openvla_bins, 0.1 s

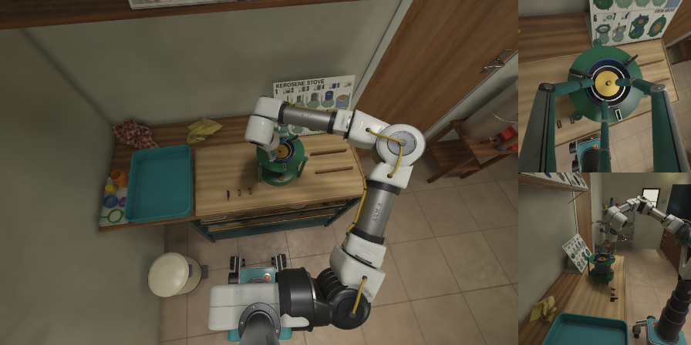R 69 -114 934, 24 2 97, 82 53 -21, 49, tips 0 -31 199, 27 15 199, -27 15 200. Base. Camera 1045, 0 -44 -90

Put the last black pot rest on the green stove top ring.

114 139 128 131 123 117 79 128 127 128 129 128 128 127 128 128 128 128 128
